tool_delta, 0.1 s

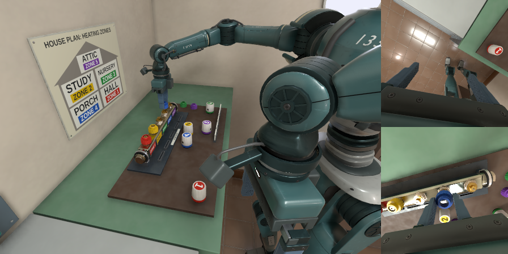R -116 384 777, 1 100 0, 23 0 97, 37. L 106 284 175, 0 100 0, -7 0 100, 110. Base. Camera 520, 0 54 84, 100 0 0

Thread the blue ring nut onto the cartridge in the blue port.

R499501507500500500463 L500500500 B500500500
